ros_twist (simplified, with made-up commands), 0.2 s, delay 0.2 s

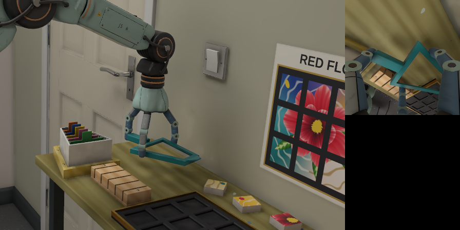R 594 -45 81, 0 1 -100, 11 -99 -1, 123, tips 0 -70 147, 61 34 147, -60 34 147. Camera -218 -897 494, 70 66 -27, 70 -71 8

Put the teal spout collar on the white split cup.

twist: {linear: {x: -0.047, y: 0.030, z: 0.051}, angular: {x: 0.05, y: 0.02, z: 1.28}}
gripper: {position: 0.108}
thumb: {thumb_x: 0.000, thumb_y: 0.000, thumb_z: 0.000}
index: {index_x: 0.000, index_y: 0.000, index_z: 0.000}
middle: {middle_x: 0.000, middle_y: 0.000, middle_z: 0.000}
